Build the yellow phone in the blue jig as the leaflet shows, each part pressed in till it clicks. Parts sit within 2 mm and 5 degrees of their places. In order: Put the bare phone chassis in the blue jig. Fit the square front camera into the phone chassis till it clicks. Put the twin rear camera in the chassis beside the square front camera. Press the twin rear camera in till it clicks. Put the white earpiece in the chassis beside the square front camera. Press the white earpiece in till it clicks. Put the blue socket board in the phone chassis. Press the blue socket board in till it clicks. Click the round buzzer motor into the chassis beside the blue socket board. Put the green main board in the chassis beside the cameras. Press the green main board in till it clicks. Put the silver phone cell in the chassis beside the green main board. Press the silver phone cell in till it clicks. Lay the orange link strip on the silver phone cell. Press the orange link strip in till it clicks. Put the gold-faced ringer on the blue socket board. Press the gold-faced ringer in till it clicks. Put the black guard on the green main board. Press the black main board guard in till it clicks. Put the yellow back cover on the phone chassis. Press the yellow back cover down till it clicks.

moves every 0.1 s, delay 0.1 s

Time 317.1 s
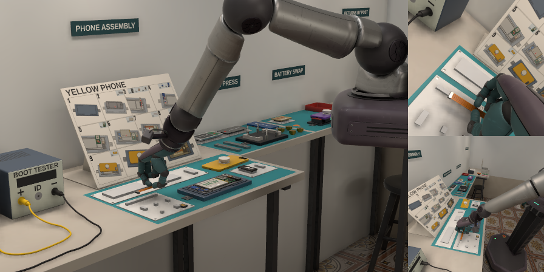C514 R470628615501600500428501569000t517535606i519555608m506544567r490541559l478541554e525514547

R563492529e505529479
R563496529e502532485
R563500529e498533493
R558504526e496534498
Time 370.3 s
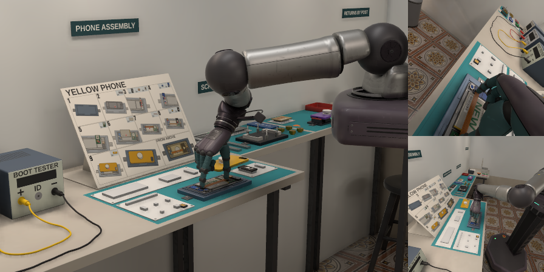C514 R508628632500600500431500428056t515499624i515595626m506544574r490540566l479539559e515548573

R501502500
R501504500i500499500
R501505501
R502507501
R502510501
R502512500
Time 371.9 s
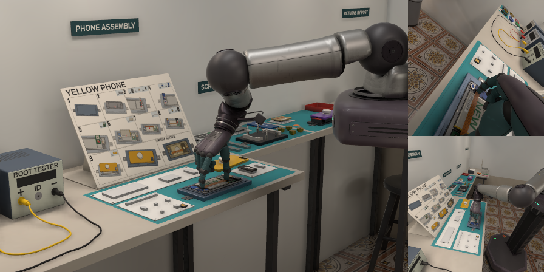C514 R508629632500600500431500428057t515498624i515595625m506544574r490540566l479539559e515548573

R501489500
R501488500
Rt500499500
hold
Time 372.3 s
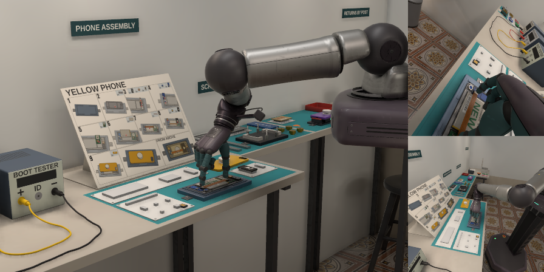C514 R508626632500600500431500428052t516502625i516594625m506544574r490540566l479539559e515548573

Rt499497499i499501500
hold
hold
R496498491500509500500t500506498i500491494
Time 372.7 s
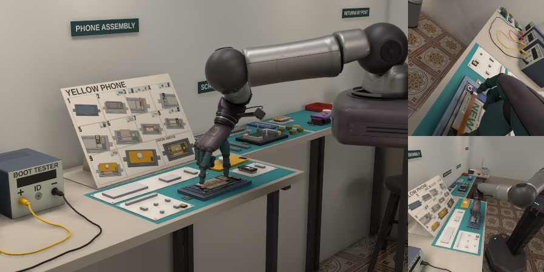C514 R508626632500600500431500428055t515499624i515595625m506544574r490540566l479539559e515547573

R489496482500518500500t501511493i500488490
R483495472500529500500t501514485i501486483e505475458
R481496468500536500500t501511485i502489488e509473449
R480499467500542500500t501510489i502490493
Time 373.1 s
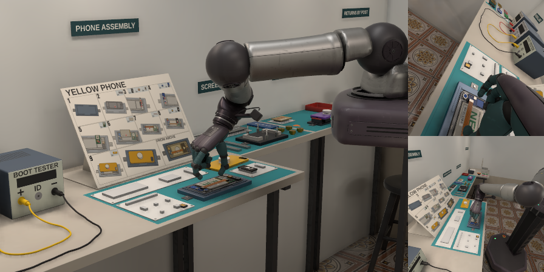C514 R505625627500600500418500442033t516513614i515579612m506544574r490540566l479539559e516543567

R481500468500544500500t501510495i501491498
R481501468500545500500
R482502469500545500500t500503500i500496500
R482504469500545500500e531470443
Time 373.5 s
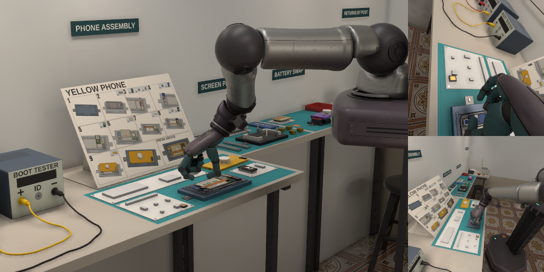C514 R498625616500600500401500486018t517523606i517569608m506544574r490540566l479539559e520533550

R482506470501545500500i500499500e533471448
R482509470501545500500t500503500
R483511471501544500500t500500499i500498499
R485515475501538500500t500502499i500496499m500500497r500501498l500500498e522485475
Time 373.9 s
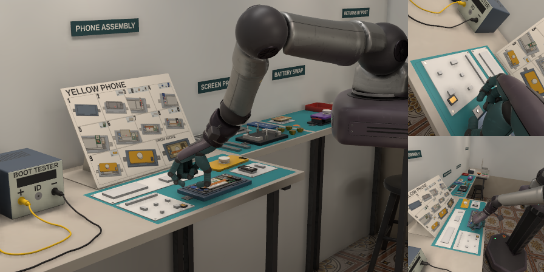C514 R492627607501600499406501534016t517525607i517568608m506544574r490540566l479539559e530523534

R488517480501529501500i500499500m499500500r500501500l500499500e515497482
R493514488501518500500t500503499i500498499m500500499r500500498l500500499e509505488
Rt501501501i500502501m500500502r500500501l500500501e504505494
R500503499500504500500
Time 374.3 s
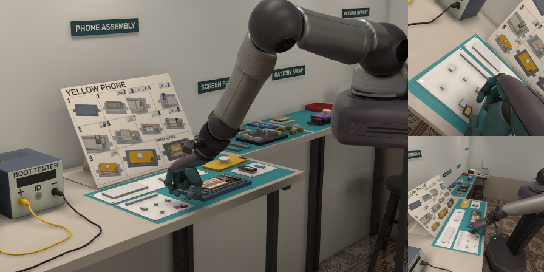C514 R488632600500600500421500561013t517527605i518565607m506543573r490540565l479539558e535520527

hold
hold
hold
R501505501
R501510501500499500500
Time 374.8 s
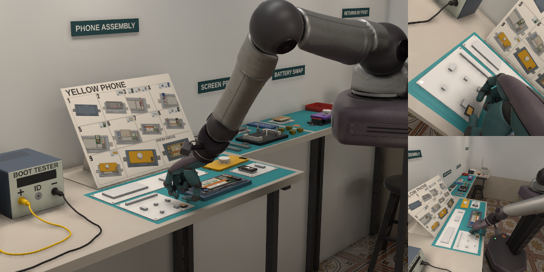C514 R488633600500600500422500563014t518527607i518567608m506543574r490541566l479539559e536521526

R502512501e502522493
R502511501e504521490
R502507501e504517492
Re502509496
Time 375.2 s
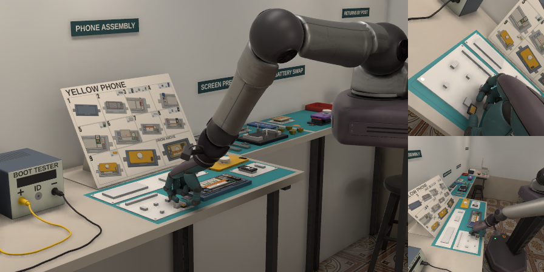C514 R488636600500600500421501562014t518527607i518567608m506543574r490541566l479539559e536526525

hold
hold
hold
Rt500505500i500495500
hold
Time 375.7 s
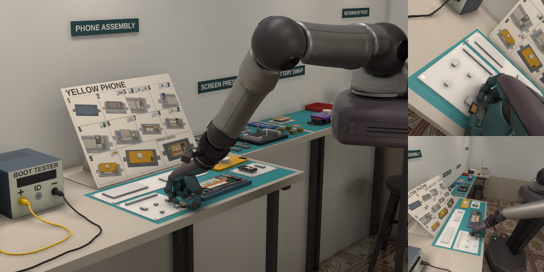C514 R488637601500600500421500562014t518527607i518567608m506543574r490541566l479539559e536528524

Ri501495500
Rt500502500i501495500
Ri501495500
Rt500499499i500499499
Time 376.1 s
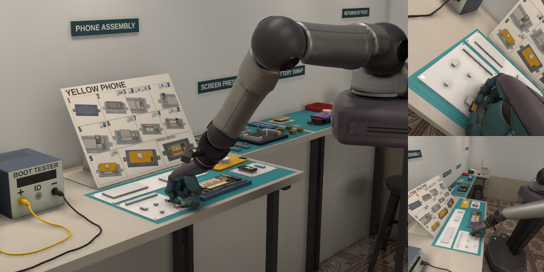C514 R488637601500600500421500562006t518531607i518561608m506543574r490541566l479539559e536528524

R501500500t500501498i500498498m500500497r500500497l500500498
hold
Rt500504499i500496499m500500497r500500497l501500497
Rm500500497r500500497
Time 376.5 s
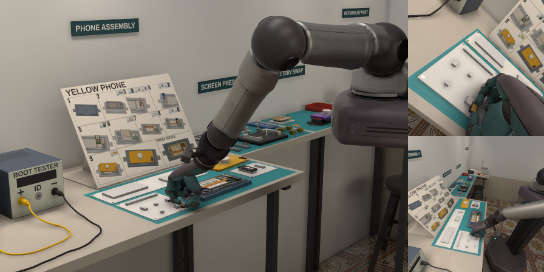C514 R488637600500600500421501562007t518531606i518561608m506544572r490540563l478539557e536528524

Rm500500497r500500497l501501498
Rm500500497l500501498
Rm500500497r500501498
hold
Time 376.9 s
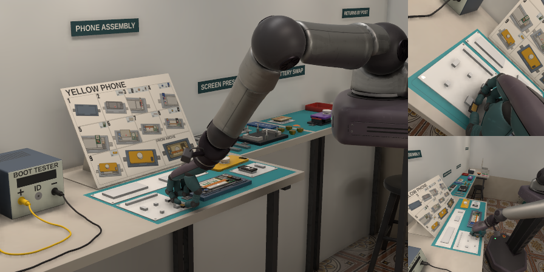C514 R488637600500600500421500562006t517531607i518561608m506544568r490540560l479540555e536528524

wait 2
R501498501
R501491503
R502484507
R505476519500501500500
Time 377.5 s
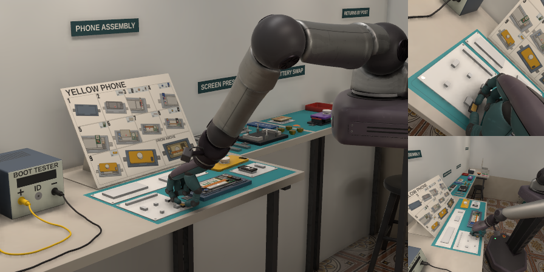C514 R488636600501600500421501562006t517531607i518561608m506544566r490541560l479540554e536527524

R508473531500503500500
R511476546500505500500e482484527
R514482555500506500500e478492532
R514492557500506501500e476504533
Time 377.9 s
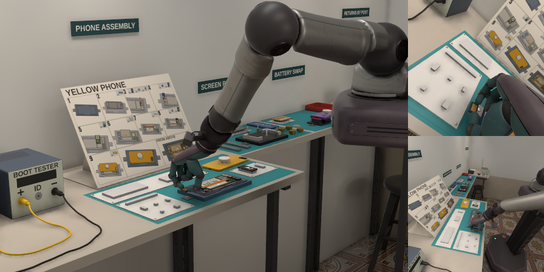C514 R490628610501600500423500564006t517531607i518561608m506544566r490541560l479540554e534521529

R514501552500505500500
R511509541500504500500
R508514528500503500500
R505512516
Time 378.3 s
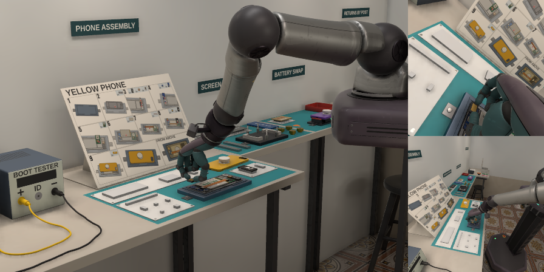C514 R494628626501600500427501568006t517531607i518561608m506544566r490541560l479540554e527524539

hold
hold
hold
hold
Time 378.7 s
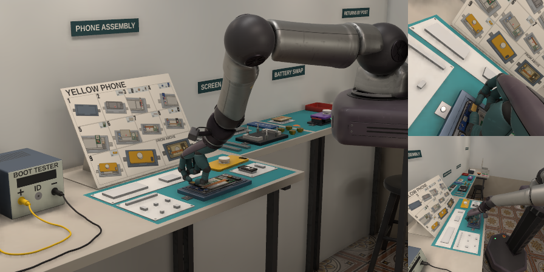C514 R495631628500600500428500569006t517531607i518561608m506544566r490541560l479540554e525528541

R502503501
R503506501500501500500
R503507501
hold
hold
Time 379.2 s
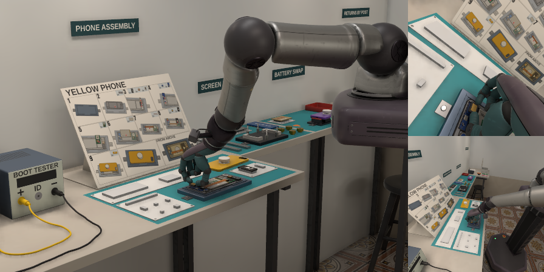C514 R495632629501600500428500570006t517531607i518561608m506544566r490541560l479540554e525529541

hold
Rt501502499i501497498l500500499
Rt500501500i500499500l500500499
Rt500499500i500501500l500500501
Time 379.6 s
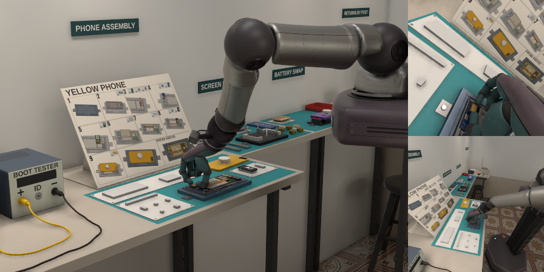C514 R495633629501600500428500570006t518531607i518561608m506544566r490541559l479540554e524530541

Rt499496500i499503500l500500501
Rt500496501i500504500
Rt500497500i500503500
hold
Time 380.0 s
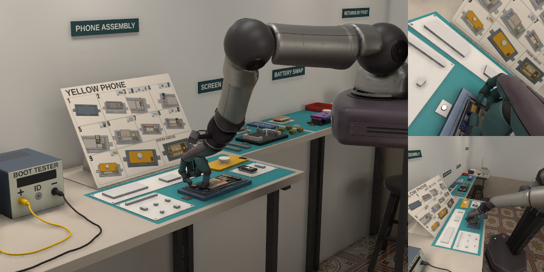C514 R495633629501600500428500570010t517529607i518564608m506544566r490541559l478540554e524530541

R501495500t500498500
R499491499
R499491500i500501500
R500494500t500501500m500500504r500500502l500500502
Rt500502500m500500506r500500503l501499504
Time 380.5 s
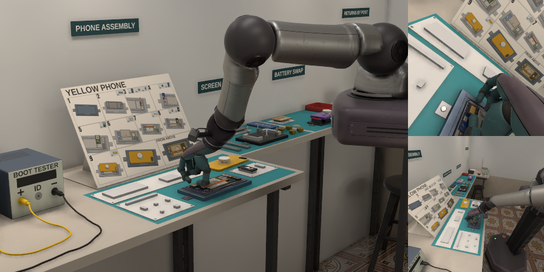C514 R495631628500600500428500570013t517527607i518565608m506544566r490541559l478540554e525528541

Rm500500506r500500504
Rm500500504
Rr500500502l500500502
Rt500505500i500494500r500499503
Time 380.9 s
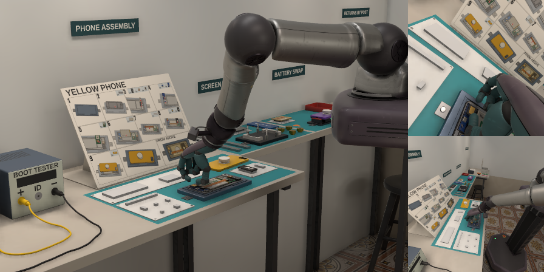C514 R495631628501600500428500570011t517528607i518566608m506543573r490541564l479539558e525527541

R501500501500499500500m500500501
Ri500494499
R501501501500498500500i501494499
R501501500t500501500i501494500
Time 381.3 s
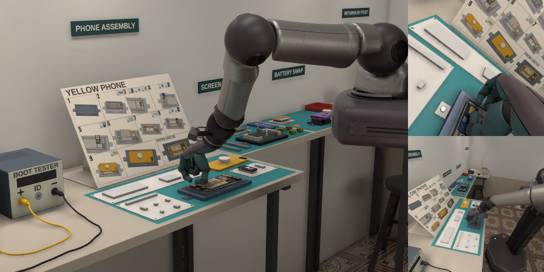C514 R495631628501600500428500569003t517533607i518560608m506543574r490540566l479539560e525528541

R501502500500498501500t500502500
Rt500503500i500495500
R501502500t500504499i500496499
R501502501500499500500t500504499
